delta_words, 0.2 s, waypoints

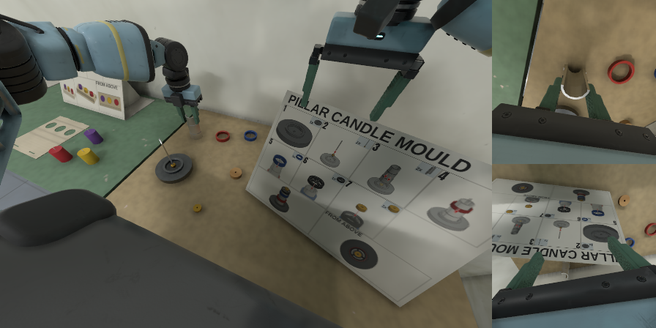R 169 162 273, 0 100 0, -92 0 38, 110. L -205 363 519, 0 100 0, 98 0 -22, 40. Camera 451, 0 77 64, 100 0 0

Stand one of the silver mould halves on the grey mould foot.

R right 0 L down 1 close 8
